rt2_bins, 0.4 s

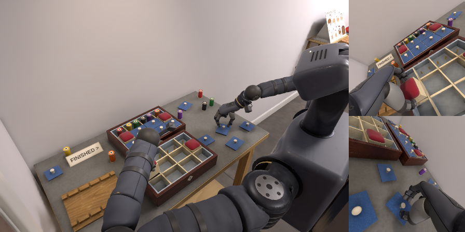R 441 -249 39, 0 0 -100, 86 51 -1, 27, tips 15 26 125, 24 68 125, 7 68 126, -10 40 66, -22 40 60. L 477 236 117, -13 -10 -99, -99 11 12, 51, tips 15 -12 125, 24 -78 125, 6 -78 125, -11 -42 56, -22 -42 51. Base. Camera 11 584 776, 55 -58 -60, -73 -69 0

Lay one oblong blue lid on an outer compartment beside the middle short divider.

0 128 128 117 128 128 128 229 128 134 128 128 122 128 128 122 128 128 128 128 128 128 128 129 129 122 136 119 128 159 128 128 128 128 128 128 128 128 128 128 128 128 128 128 128 128 128 128
